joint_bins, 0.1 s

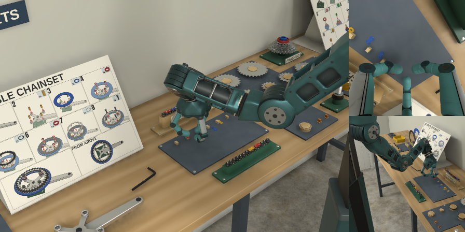R joints -74 33 72 -42 -110 -90, 272 425 34, 0 0 -100, -87 49 0, 23, tips 0 -20 137, 17 10 137, -17 10 137. Torso joints 732. Base. Camera -808 364 843, 82 9 -56, 9 -100 -3

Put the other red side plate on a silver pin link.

131 140 102 132 130 148 40 128 128 128 128 128 128 128 128 128 128 128 128 128
